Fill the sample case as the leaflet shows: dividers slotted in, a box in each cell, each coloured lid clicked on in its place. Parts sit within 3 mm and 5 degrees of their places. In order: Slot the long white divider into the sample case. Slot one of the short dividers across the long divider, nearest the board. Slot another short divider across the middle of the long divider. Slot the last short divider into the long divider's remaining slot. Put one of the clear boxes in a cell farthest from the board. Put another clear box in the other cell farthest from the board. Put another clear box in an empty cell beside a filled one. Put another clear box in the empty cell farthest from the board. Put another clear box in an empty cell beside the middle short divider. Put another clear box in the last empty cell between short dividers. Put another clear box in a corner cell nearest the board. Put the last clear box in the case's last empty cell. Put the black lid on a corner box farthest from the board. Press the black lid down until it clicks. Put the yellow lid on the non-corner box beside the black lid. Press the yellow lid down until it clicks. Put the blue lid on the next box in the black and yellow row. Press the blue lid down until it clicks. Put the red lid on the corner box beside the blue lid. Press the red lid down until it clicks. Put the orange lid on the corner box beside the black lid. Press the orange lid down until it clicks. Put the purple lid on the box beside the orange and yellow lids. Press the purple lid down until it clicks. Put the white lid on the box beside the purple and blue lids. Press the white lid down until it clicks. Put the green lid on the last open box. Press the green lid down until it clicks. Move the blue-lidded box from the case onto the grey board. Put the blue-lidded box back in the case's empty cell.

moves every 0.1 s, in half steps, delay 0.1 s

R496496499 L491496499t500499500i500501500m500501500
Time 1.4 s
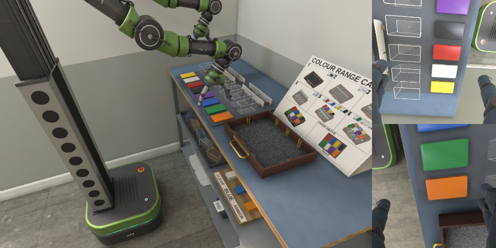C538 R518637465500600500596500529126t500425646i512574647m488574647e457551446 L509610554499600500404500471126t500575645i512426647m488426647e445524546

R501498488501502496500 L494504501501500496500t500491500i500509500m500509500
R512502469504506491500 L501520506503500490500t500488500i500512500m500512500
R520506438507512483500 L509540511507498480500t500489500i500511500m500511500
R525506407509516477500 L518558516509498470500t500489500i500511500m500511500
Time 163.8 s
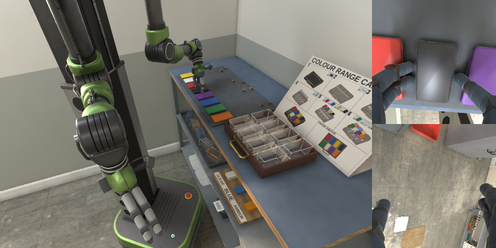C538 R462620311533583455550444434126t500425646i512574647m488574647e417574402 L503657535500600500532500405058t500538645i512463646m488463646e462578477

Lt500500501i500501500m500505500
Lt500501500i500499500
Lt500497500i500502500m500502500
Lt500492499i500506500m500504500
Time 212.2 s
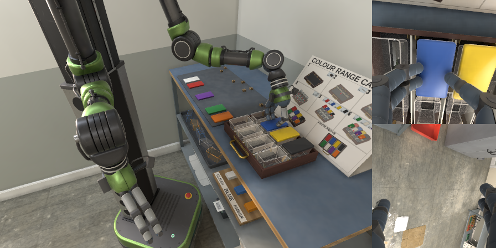C538 R462620311533583455550444434126t500425646i512574647m488574647e417574402 L576641425500600500531500405031t500524645i512476646m488476646e490574472

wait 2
L498506499
L498502499
L498494499
L498488499
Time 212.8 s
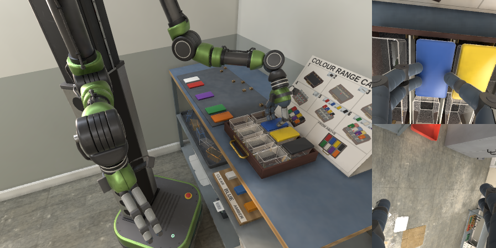C538 R462620311533583455550444434126t500425646i512574647m488574647e417574402 L576641425500600500531500405031t500523645i512475646m488475646e491573472

L498488499
L497490500
hold
hold
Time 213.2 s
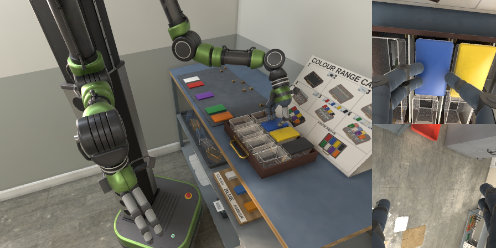C538 R462620311533583455550444434126t500425646i512574647m488574647e417574402 L576640424500600500531500405031t500524645i512477646m488477647e490574472

hold
hold
Lt500496500i500504500m500505500
L499498502
Lt500496500i500504500m500505500
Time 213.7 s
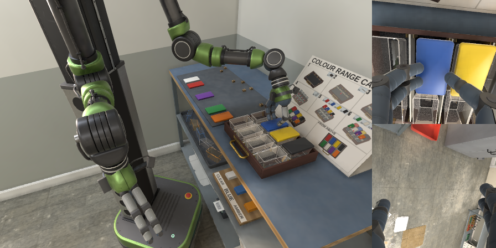C538 R462620311533583455550444434126t500425646i512574647m488574647e417574402 L576640424500600500531500405030t500524645i512477646m488477647e490574472

Lt500500501i500500501m500501500
Lt500499500i500501500m500501500
Lt500498500i500503500m500502500
Lt500498500i500501500m500501500
Lt500499500i500501500
Lt500499500i500501500m500501500
L498500503
hold
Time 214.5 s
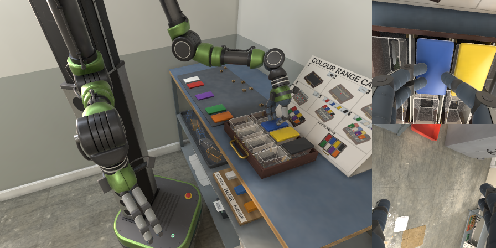C538 R462620311533583455550444434126t500425646i512574647m488574647e417574403 L576640425500600500531500405020t500519646i512482647m488483646e490574472

hold
L498504503
L498514503
L498526503
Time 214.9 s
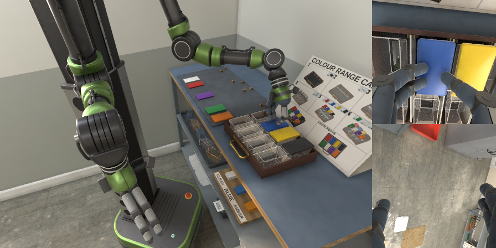C538 R462620311533583455550444434126t500425646i512574647m488574647e417574403 L576640425500600500531500405019t500518645i512483647m488483646e490574472

L499534502
L498536503
L498536503
hold
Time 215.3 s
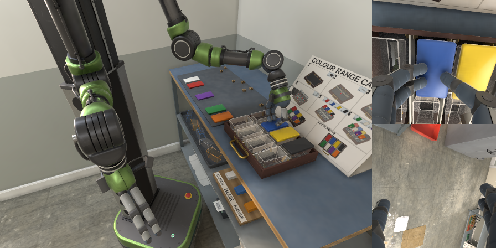C538 R461620311534583455550444434126t500425646i512574647m488574647e417574402 L576642425501600499531499405019t500518645i512482646m488483646e491573472

Li500500501m500500501
hold
hold
L498504503i500500501m500500501
L495476506t500505501i500495501m500495501
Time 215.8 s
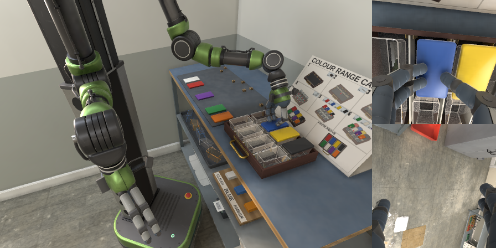C538 R461620311534583455550444434126t500425646i512574647m488574647e417574402 L576642425501600499531499405019t500518645i512482646m488483646e491573472

L489464515502500501500t500514501i500486501m500486501
L482460529t500520500i500481500m500480500
L459476560503500500500t500517500i500484500m500483500
L440492590
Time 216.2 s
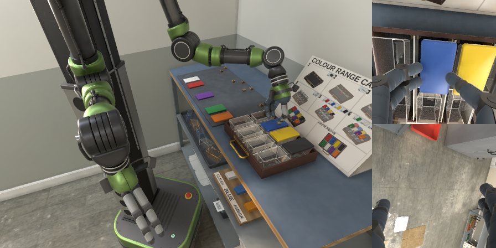C538 R463620311533583455550445434126t500425646i512574647m488574647e417574402 L575638427500600500531500405040t500529646i512472647m488472647e488574473

L429502612503500502500
L427508618503500502500
L428510621
L428512621504500501500
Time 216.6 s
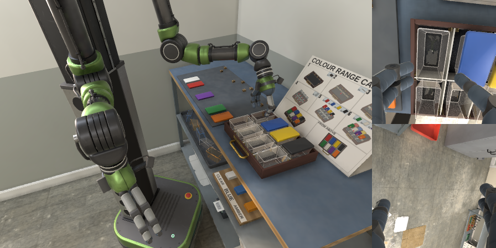C538 R462620311533583455550444434126t500425646i512574647m488574647e417574403 L564637443500600501531501405060t500539646i512462647m488462647e475577479

L426510619506500502500
L425510621
L425510621506500502500
L425510621
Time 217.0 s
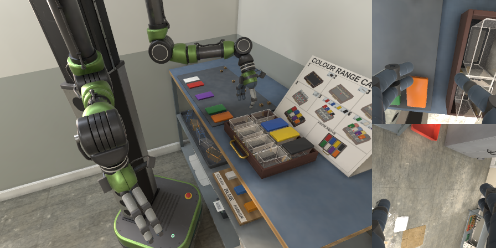C538 R462620311533583455550444434126t500425646i512574647m488574647e417574402 L552639464499600503531503405060t500539646i512462647m488462647e461578482

L425510621506500502500
L425510621
L425510621506500502500
L425510621506500502500
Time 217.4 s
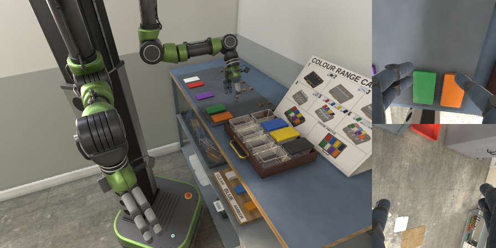C538 R462620311533583455550444434126t500425646i512574647m488574647e417574402 L539641484499600505531505405060t500539646i512462647m488462647e451577479

L425510621
L425510621506500502500
L425510621505500504500
L427510622506500505500
